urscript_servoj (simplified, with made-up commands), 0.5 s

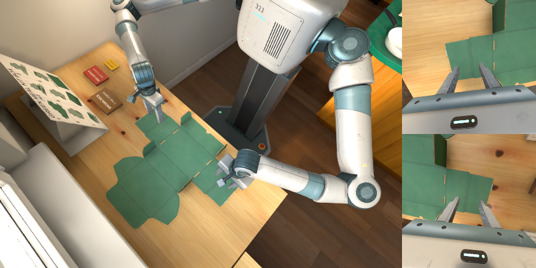R joints 57 48 -76 116 69 -82 65, 502 -210 52, -1 13 -99, 0 -99 -13, 60. L joints 53 47 -71 116 67 -86 64, 503 207 51, 0 -13 -99, 0 -99 13, 60. Torso joints 774. Base. Camera 832 271 983, -39 -26 -88, -68 73 9
right: servoj([0.9981, 0.8418, -1.3328, 2.0303, 1.2054, -1.4377, 1.1393])
right: rq_move(135)
left: servoj([0.9285, 0.8191, -1.2393, 2.0280, 1.1750, -1.4983, 1.1220])
left: rq_move(135)
set_torso([0.774])
set_base([0.000, 0.000, 0.0000])

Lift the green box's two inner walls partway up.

right: servoj([0.9923, 0.8730, -1.3740, 1.9775, 1.1702, -1.4222, 1.0813])
left: servoj([0.9085, 0.8511, -1.2602, 1.9715, 1.1369, -1.4842, 1.0537])
set_base([0.000, 0.000, 0.0001])
